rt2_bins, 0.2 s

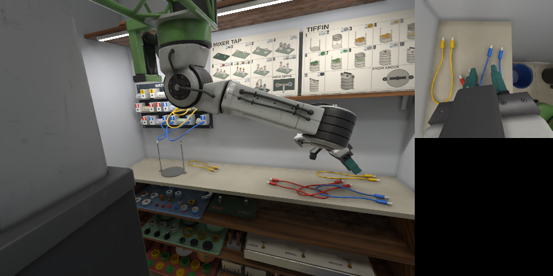R 695 -531 113, 4 -63 -77, -98 -17 9, 33. Base. Camera -169 -232 476, 90 34 -26, 34 -94 -7

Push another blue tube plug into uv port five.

0 122 95 110 135 121 88 166 128 128 128
